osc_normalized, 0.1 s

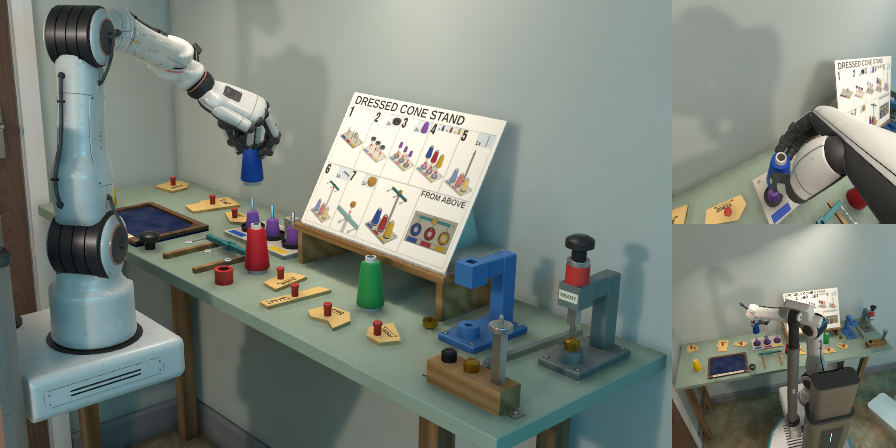R 593 262 1012, 35 30 -88, 65 -76 0, 32, tips 21 38 176, 33 91 178, 8 92 178, -15 61 79, -31 60 72. Base. Camera -618 -1506 1490, 61 74 -30, 77 -64 0

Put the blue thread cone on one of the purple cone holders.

[0.002, 0.009, -0.026, 0.000, 0.000, 0.000, 0.75, 0.000, 0.000, 0.000, 0.000, 0.000, 0.000, 0.000, 0.000, 0.000, 0.000, 0.000, 0.000, 0.000, 0.000, 0.000, 0.000, 0.000, 0.000]
